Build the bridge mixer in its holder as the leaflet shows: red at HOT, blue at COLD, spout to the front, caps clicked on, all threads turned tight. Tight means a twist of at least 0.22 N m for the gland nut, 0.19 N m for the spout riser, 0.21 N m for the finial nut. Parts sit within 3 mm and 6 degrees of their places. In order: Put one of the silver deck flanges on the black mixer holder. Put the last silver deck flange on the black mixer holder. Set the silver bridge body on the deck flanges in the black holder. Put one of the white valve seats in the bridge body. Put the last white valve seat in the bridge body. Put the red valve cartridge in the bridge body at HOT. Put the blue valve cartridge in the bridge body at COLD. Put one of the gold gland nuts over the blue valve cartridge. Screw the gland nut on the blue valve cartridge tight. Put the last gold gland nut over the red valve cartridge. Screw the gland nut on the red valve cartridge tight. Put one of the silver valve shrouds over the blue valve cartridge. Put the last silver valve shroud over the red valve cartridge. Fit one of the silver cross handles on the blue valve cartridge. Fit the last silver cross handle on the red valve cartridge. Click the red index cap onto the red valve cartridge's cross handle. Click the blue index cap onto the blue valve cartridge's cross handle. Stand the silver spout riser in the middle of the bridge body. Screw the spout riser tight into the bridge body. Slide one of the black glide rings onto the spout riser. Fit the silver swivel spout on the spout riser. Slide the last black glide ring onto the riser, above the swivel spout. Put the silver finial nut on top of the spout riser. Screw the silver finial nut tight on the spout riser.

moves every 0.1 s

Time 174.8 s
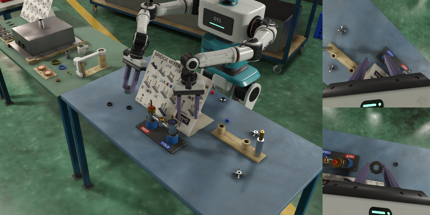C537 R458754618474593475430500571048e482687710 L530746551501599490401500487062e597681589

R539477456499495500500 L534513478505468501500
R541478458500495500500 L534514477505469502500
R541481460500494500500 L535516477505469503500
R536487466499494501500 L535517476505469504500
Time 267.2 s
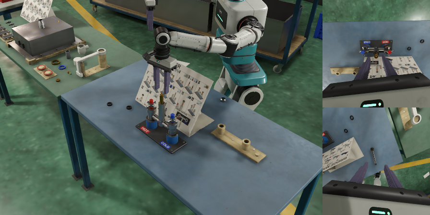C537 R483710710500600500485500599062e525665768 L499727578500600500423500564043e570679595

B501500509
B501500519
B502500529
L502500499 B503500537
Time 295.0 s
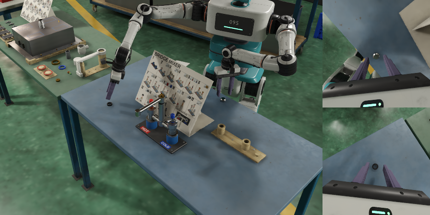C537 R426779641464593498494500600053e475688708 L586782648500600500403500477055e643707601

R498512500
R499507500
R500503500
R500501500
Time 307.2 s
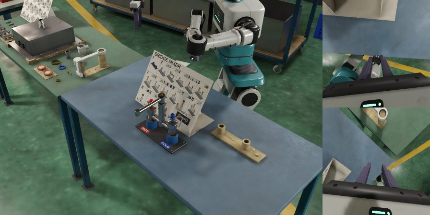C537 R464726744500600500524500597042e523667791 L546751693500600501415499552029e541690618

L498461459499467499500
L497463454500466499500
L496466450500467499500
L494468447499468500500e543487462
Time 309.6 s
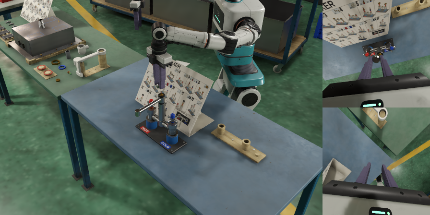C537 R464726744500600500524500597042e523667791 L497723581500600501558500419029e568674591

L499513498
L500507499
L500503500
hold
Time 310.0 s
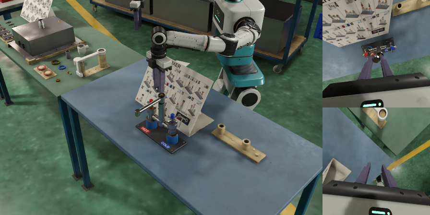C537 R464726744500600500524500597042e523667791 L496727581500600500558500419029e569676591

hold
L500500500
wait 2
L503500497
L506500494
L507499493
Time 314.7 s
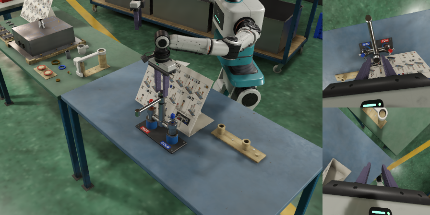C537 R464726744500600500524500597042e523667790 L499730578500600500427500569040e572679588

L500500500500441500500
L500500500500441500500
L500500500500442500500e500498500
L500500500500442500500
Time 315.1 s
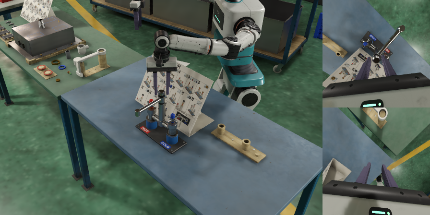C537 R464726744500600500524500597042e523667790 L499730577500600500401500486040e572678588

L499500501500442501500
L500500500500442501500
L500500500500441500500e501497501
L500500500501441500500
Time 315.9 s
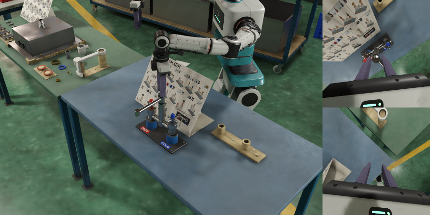C537 R464726744500600500524500597042e523667791 L499730578500600500535500406040e572678588

L500500500500441500500e502497500
L500500500500441500500
L500500500500442500500
L500500500500442500500
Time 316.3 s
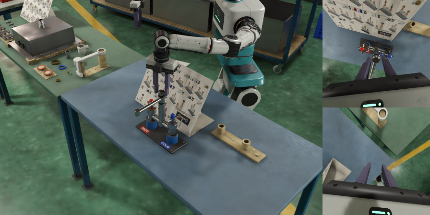C537 R464726744500600500524500597042e523667791 L499730578500600500595500468040e572677588

L500500500500442500500
L500500500500442500500
L500500500500442500500e501496501
L500500500500441500500
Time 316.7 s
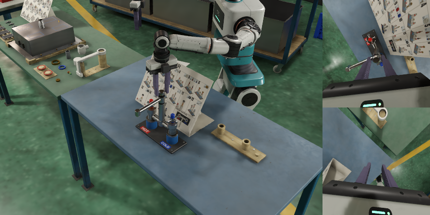C537 R464726744500600500524500597042e523667791 L499730578500600500584500554040e572676588

L500500500500441500500
L500500500500446500478
L500500500500465500500
L500500500500485500500
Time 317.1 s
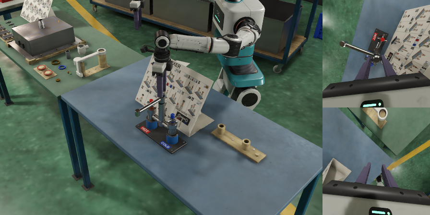C537 R464726744500600500524500597042e523667790 L499730578500600500526500597037e573676588

hold
hold
hold
hold
hold
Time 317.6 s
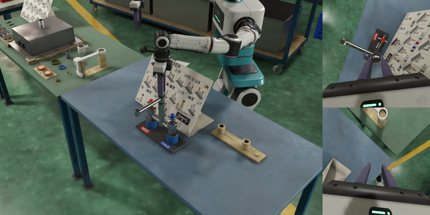C537 R464726744500600500524500597042e523667790 L499730578500600500522500597029e573676588

L500500500500525500500
L500500500500550500500
L500500500500558500500
L500500500500558500500e499498500
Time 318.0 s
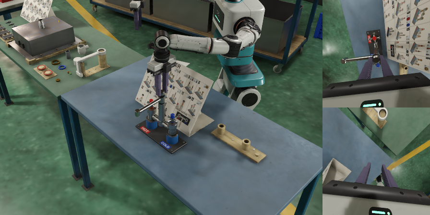C537 R464726744500600500524500597042e523667790 L499730578500600500580500560029e572677588

L500500500500558500500
L500500500499558500500
L500500500499558500500
L500500500500559499500
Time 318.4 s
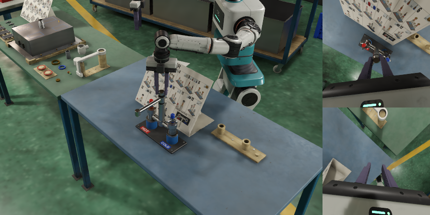C537 R464726744500600500524500597042e523667791 L499730578500600500597500476029e573677588

L500500500500559499500
L501500500500558500500
L501500500500558500500
L501500500499559500500e500498500
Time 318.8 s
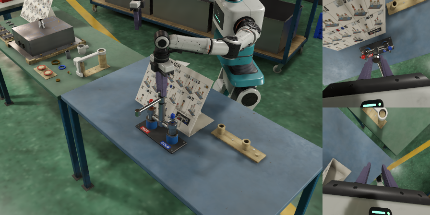C537 R464726744500600500524500597042e523667791 L499730578500600500542500409029e572678588

L501500499499559500500
L501500499500558500500
L501500499499558499500
L501500499499558500500
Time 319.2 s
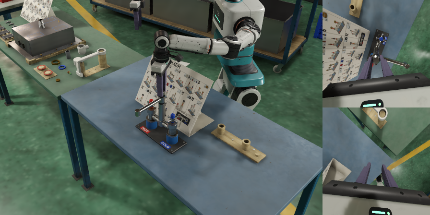C537 R464726744500600500524500597042e523667791 L499730578500600500455500411029e572678588

L500500499500558500500
L500500499500559500500
L501500499499559500500e501497500
L501500499499558500500
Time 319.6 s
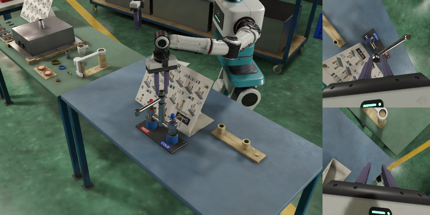C537 R464726744500600500524500597042e523667791 L499730578500600500402500479029e572678588

L500500499500558500500
L500500499500558500500
L500500499499558500500
L500500499500559500500
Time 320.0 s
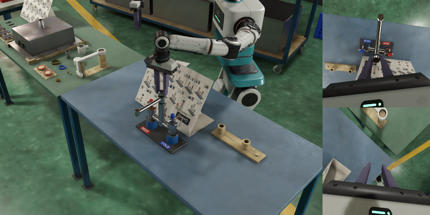C537 R464726744500600500524500597042e523667790 L499730578500600500422500563029e572679588

L500500499500559500500
L500500499499554500511
L500500499500535500500
L500500499500515500500
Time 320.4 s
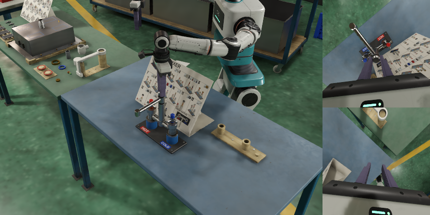C537 R464726744500600500524500597042e523667790 L499730578500600501476500597035e572679588

hold
hold
hold
L500500501
hold
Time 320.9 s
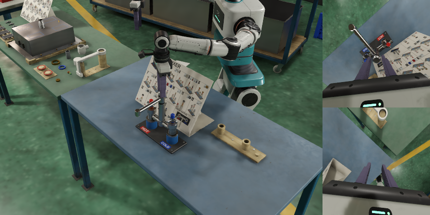C537 R464726744500600500524500597042e523667790 L499730578500600500477500597040e572679588

hold
L500500500500475500500e501496500
L500500500500451500500
L500500500500443500500
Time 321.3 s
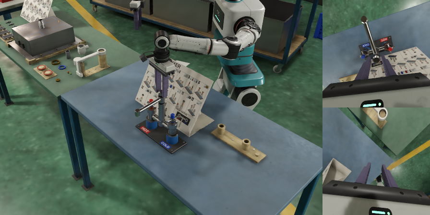C537 R464726744500600500524500597042e523667791 L499730578500600500435500576040e572678588

L500500500500442500500
L500500500500441500500
L500500500500441500500
L500500500500442500500
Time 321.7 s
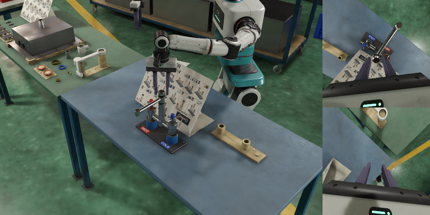C537 R464726744500600500524500597042e523667791 L499730578500600500400500497040e572679588

L500500500500442500500e502496501
L500500500500442500500
L500499500500441501500
L500500500500441501500
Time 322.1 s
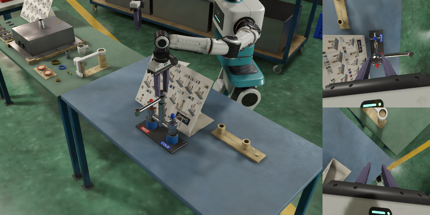C537 R464726744500600500524500597042e523667790 L499730578500600500440500420040e572678588

L500501500500442500500
L500500500500442500500
L500500500500442500500
L500500500500442500500
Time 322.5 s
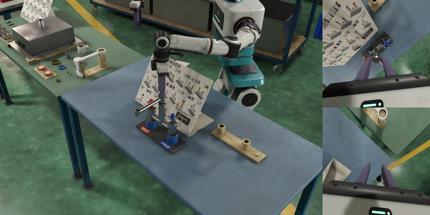C537 R464726744500600500524500597042e523667790 L499730578500600500524500403040e572678588

L500500500500442500500e501497500
L500500500500441500500
L500500500500441500500
L500500500500442500500
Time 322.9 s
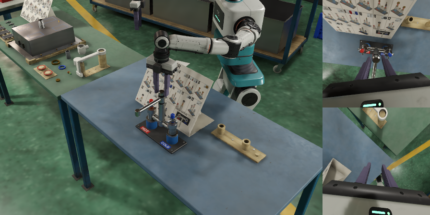C537 R464726744500600500524500597042e523667791 L499730578500600500591500458040e572677588

L500500500500442500500
L500500500500442500500e501496501
L500500500500442500500
L500499500500441500500
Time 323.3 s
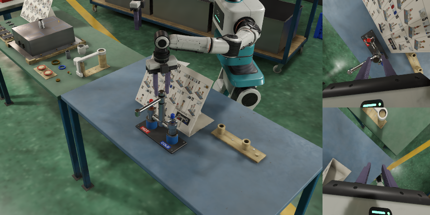C537 R464726744500600500524500597042e523667791 L499730578500600500590500544040e572676588

L500500500500441500500
L500500500500442500500
L500500500500446500478
L500500500500465500500
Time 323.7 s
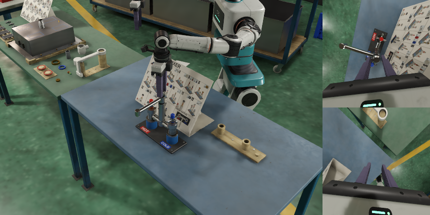C537 R464726744500600500524500597042e523667791 L499730578500600500529500596040e572676588

L500501500500485500500
hold
hold
hold
hold
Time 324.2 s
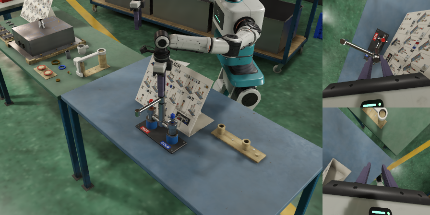C537 R464726744500600500524500597042e523667791 L499730578500600500522500597029e572676588

L500501500500525500500
L500501500500550500500
L500501499500558500500e500498500
L500501499500558500500
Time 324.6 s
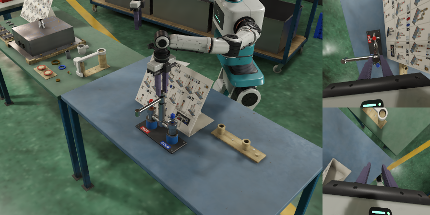C537 R464726744500600500524500597042e523667791 L499730578500600500580500560029e573676588

L500501500500558500500
L500501500499558500500
L500501500499558500500
L500501499500559499500
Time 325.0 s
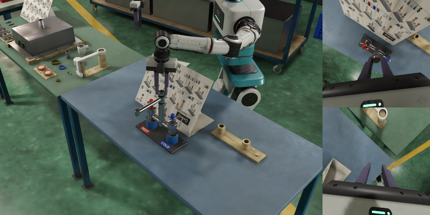C537 R464726744500600500524500597042e523667791 L499730578500600500597500476029e573677588

L500501499500559499500
L501501500500558500500
L501501500500558500500
L500501499499559500500e500499500
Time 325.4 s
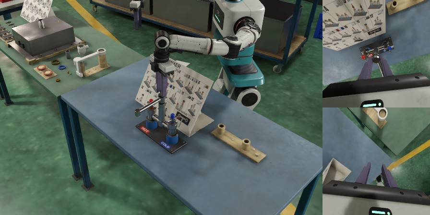C537 R464726744500600500524500597042e523667791 L499730578500600500542501409029e572678588

L500501499499559500500
L500501499499558500500
L501501499499558499500
L501501499499558499500
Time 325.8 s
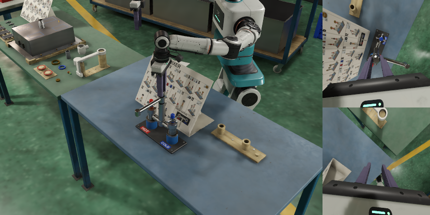C537 R464726744500600500524500597042e523667791 L499730578500600500455500411029e572678588

L500501499500558500500
L500501499500559500500e501499500
L500501499500559500500
L500501499499558500500
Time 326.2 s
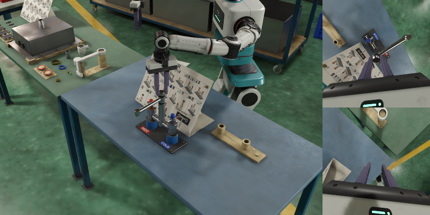C537 R464726744500600500524500597042e523667791 L499730578500600500402500479029e572678588

L500501499499558500500
L500501499500558500500
L500501499500558500500
L500501499500559500500e501499500
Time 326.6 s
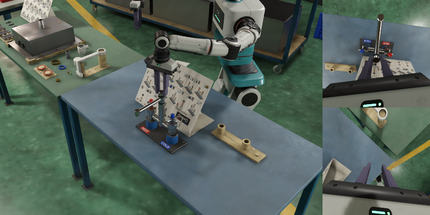C537 R464726744500600500524500597042e523667791 L499730578500600500422500563029e572679588

L500501499500559500500
L500501499500555500511
L500501499500535500500
L500501499500514500500
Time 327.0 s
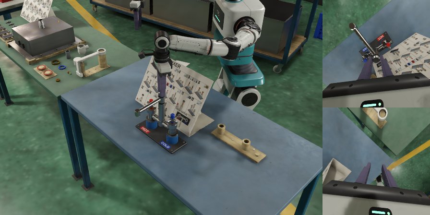C537 R464726744500600500524500597042e523667791 L499730578500600500476500597030e572679588

hold
L500500500500501500500
hold
hold
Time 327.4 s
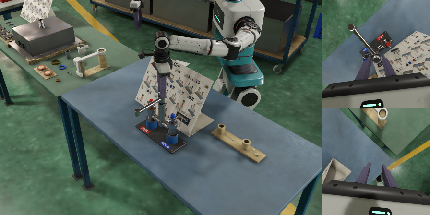C537 R464726744500600500524500597042e523667791 L499731578500600500478500598040e572679588

hold
hold
L500500500500475500500
L500500500500450500500
L500500500500442500500
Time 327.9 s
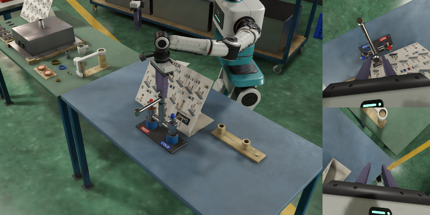C537 R464726744500600500524500597042e523667791 L499731578500600500444500583040e572679588

L500500500500442500500e501495501
L500500501500442500500
L500499501500441500500
L500500500500441500500
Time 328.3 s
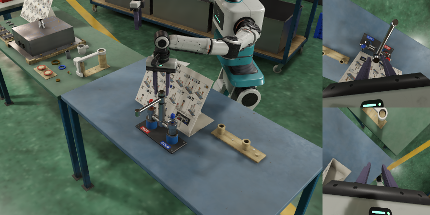C537 R464726744500600500524500597042e523667790 L499730578500600500400500508040e572678588

L500501499500442500500
L500500500500442500500
L500500500500442500500
L500500500500442501500
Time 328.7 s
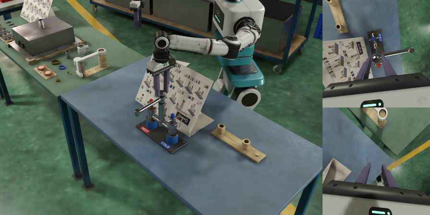C537 R464726744500600500524500597042e523667790 L499731578500600500431500428040e572678588

L500500500500442501500
L500500500500441500500e501497500
L500500500500441500500
L499500500500442500500
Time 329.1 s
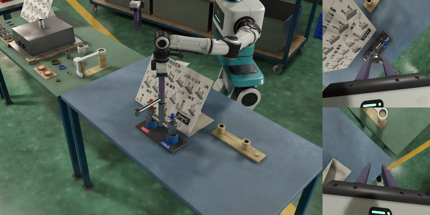C537 R464726744500600500524500597042e523667791 L499730578500600500513500401040e572678588

L500501500500442500500
L500500500500442500500
L500500500500442500500e501496501
L500500500500441500500
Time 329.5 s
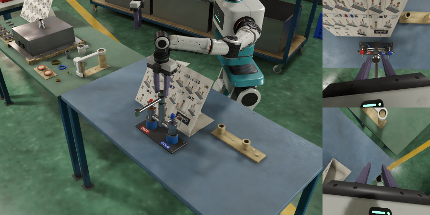C537 R464726744500600500524500597042e523667791 L499731578500600500585500448040e572677588

L500499500500441500500
L500500500500442500500
L500500500500442500500
L500500500500442500500
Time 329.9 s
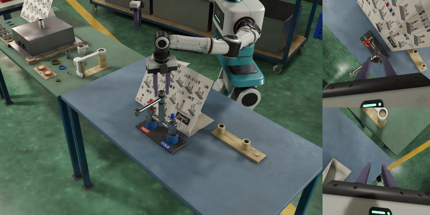C537 R464726744500600500524500597042e523667791 L499731578500600500594500534040e572677588

L500500500500442500500
L500500500500442500500
L500500500500445500478e501496501
L500500500500464500500
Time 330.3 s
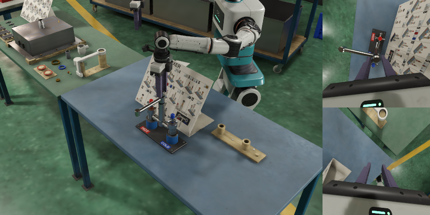C537 R464726744500600500524500597042e523667790 L499731577500600500535500594040e573676588

L500500501500486500500
hold
L501500499500499500500
hold
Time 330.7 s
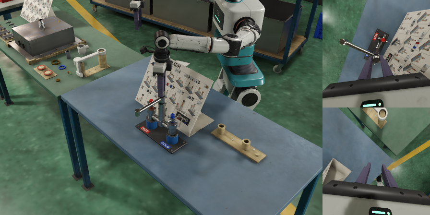C537 R464726744500600500524500597042e523667790 L499731578500600500522500597029e573676588

hold
hold
hold
L500500500500525500500
L500500500500550500500
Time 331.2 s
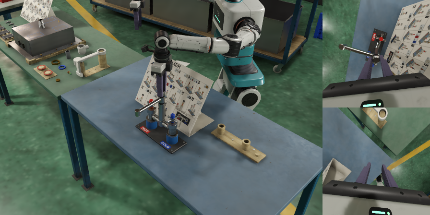C537 R464726744500600500524500597042e523667790 L499731578500600500547500588029e573676588

L500500499500558500500
L500500499500558499500
L500500500500558499500
L501501500500558500500
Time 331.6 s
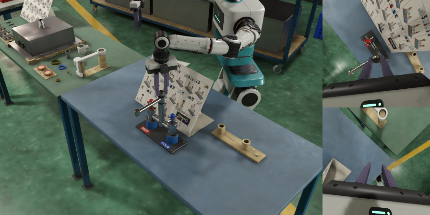C537 R464726744500600500524500597042e523667790 L499731578500600500598500520029e572677588

L501501500500559500500e501499499
L500500499500559500500
L500500499500558500500
L500500500499558500500
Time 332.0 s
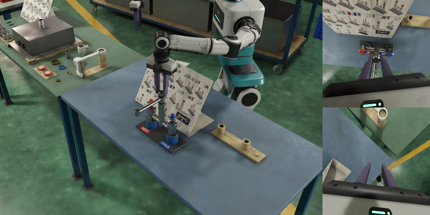C537 R464726744500600500524500597042e523667791 L499731578500600500577501436029e572677588

L501500500499558500500
L500500499500559500500
L500500499500559499500
L500500500499558500500e500499500
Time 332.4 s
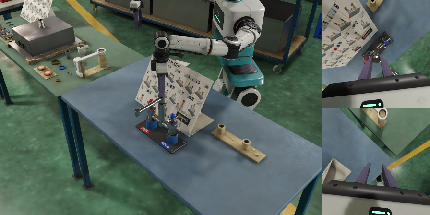C537 R464726744500600500524500597042e523667791 L499731578500600500498500400029e572678588

L500500500499558500500
L500500499500559500500
L500500499500559500500
L500500499500558500500
